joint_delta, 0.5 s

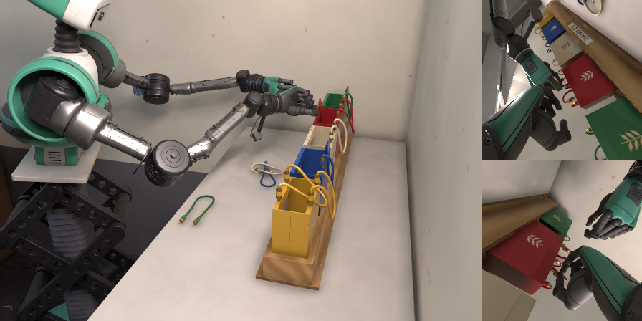R joints 61 10 -51 75 -7 -34 -37, 745 5 199, 94 -31 -11, 31 95 -3, 0, tips 20 35 107, 19 56 108, 6 45 63, -10 43 56, -22 42 50. L joints 55 37 -40 76 122 -28 -152, 728 146 203, 98 -18 -5, 18 98 -7, 10, tips 17 -29 107, 17 -65 108, 6 -43 74, -10 -40 66, -21 -39 60. Torso joints 248. Base. Camera 344 -1263 641, 11 90 -42, 99 -13 -1

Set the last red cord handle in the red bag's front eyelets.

R497496501490492508504499t501512494i502486490m500499500r500500500l500500500 L501499500498500499499499t500500500i500500500m500500500r500500500l501500500 B500500500
